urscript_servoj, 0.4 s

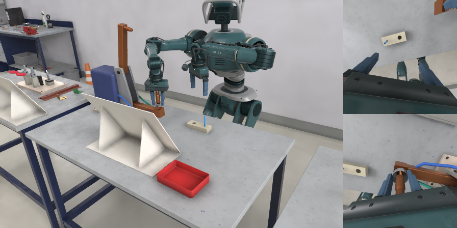R joints 98 6 -99 68 -80 86 -160, 525 8 128, 1 0 -100, 64 -77 0, 39. L joints 107 46 -91 119 106 -93 60, 375 155 198, -1 -1 -100, -23 -97 1, 110. Torso joints 389. Base. Camera 1267 1132 710, -53 -73 -44, -79 61 -6
servoj([1.7097, 0.1097, -1.7201, 1.1810, -1.3968, 1.4968, -2.7860]) # right
rq_move(165) # right
servoj([1.8681, 0.8019, -1.5931, 2.0712, 1.8531, -1.6308, 1.0469]) # left
rq_move(0) # left
set_torso([0.389])
set_base([0.000, 0.000, 0.0000])

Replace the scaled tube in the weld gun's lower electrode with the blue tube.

servoj([1.7295, 0.1081, -1.7563, 1.1809, -1.3587, 1.4718, -2.1913]) # right
rq_move(130) # right
servoj([1.8668, 0.8009, -1.5941, 2.0694, 1.8522, -1.6304, 1.0459]) # left
set_base([0.000, 0.000, -0.0001])
